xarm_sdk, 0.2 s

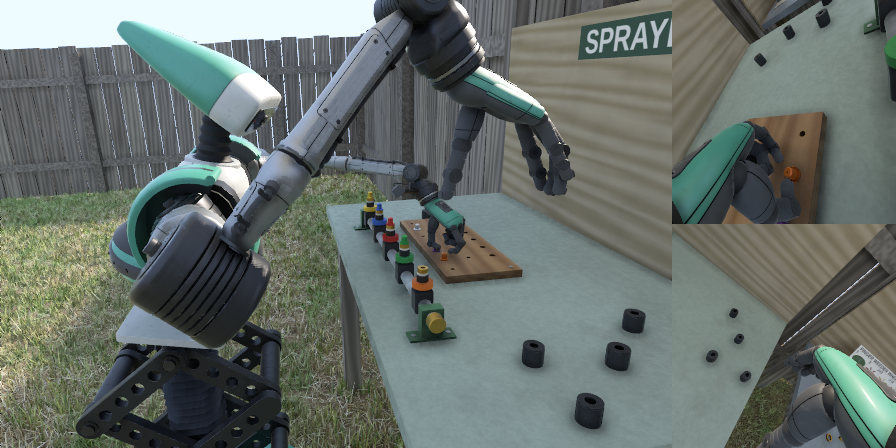R 452 -398 356, 1 0 -100, 100 0 1, 96, tips 15 -12 123, 21 106 124, 4 106 125, -13 107 122, -28 104 102. L 598 175 38, 0 0 -100, -62 79 0, 12, tips 17 -27 107, 17 -66 107, 7 -44 74, -10 -40 66, -21 -39 59. Base. Camera 217 -891 485, 9 95 -31, 99 -11 -5
right.set_servo_cartesian([452.4, -397.6, 355.7, 179.6, 0.2, 90.1])
right.set_gripper_position(850)
right.move_thumb(14.9, -12.1, 123.1)
right.move_index(21.1, 105.7, 124.2)
right.move_middle(3.9, 106.3, 125.3)
right.move_ring(-12.5, 106.7, 121.6)
right.move_little(-28.1, 104.4, 102.2)
left.set_servo_cartesian([597.9, 175.4, 37.5, -180.0, -0.2, -141.8])
left.set_gripper_position(109)
left.move_thumb(17.2, -27.5, 106.5)
left.move_index(17.4, -66.0, 107.5)
left.move_middle(6.7, -43.6, 73.6)
left.move_ring(-10.3, -40.0, 65.8)
left.move_little(-21.3, -39.5, 59.3)
base.move(0.0, 0.0, 0.0)

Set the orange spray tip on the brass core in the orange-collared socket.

right.move_thumb(14.9, -12.0, 123.1)
right.move_index(21.1, 105.6, 124.2)
left.set_servo_cartesian([597.6, 175.4, 24.2, -180.0, 0.4, -141.8])
left.set_gripper_position(72)
left.move_thumb(17.2, -29.2, 106.5)
left.move_index(17.4, -61.1, 107.5)
left.move_middle(6.7, -43.6, 73.7)
left.move_ring(-10.4, -40.0, 65.7)
left.move_little(-20.9, -39.5, 59.5)
base.move(0.1, 0.1, 0.0)
